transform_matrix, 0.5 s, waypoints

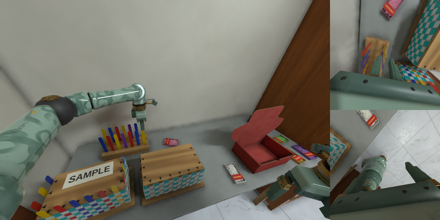R 357 -282 1038, 0 0 -100, 0 -100 0, 110. L 563 294 982, -3 -1 -100, -84 -54 3, 22. Base. Camera 146 27 1409, 80 25 -55, 30 -95 0
right matrix: 1.000 0.001 -0.003 0.357 0.001 -1.000 0.000 -0.282 -0.003 0.000 -1.000 1.038; gripper: 0.110
left matrix: 0.541 -0.840 -0.030 0.563 -0.841 -0.541 -0.010 0.294 -0.008 0.031 -0.999 0.982; gripper: 0.022
base: 0.000 0.000 0.000

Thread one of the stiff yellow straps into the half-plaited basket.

left matrix: 0.526 -0.850 -0.005 0.563 -0.850 -0.526 -0.002 0.294 -0.001 0.006 -1.000 0.946
